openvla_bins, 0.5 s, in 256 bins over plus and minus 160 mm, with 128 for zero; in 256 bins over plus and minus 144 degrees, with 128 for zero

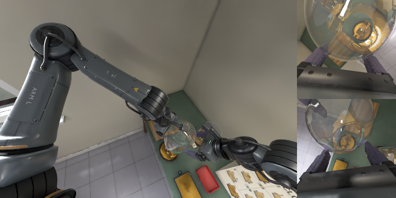R 209 208 475, -36 26 89, 65 -62 44, 94. L 108 147 531, 35 46 82, -60 78 -19, 94. Base. Camera 880, 0 -59 -81

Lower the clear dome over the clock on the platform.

127 136 125 128 127 127 255 126 138 124 128 128 127 255 128 128 128
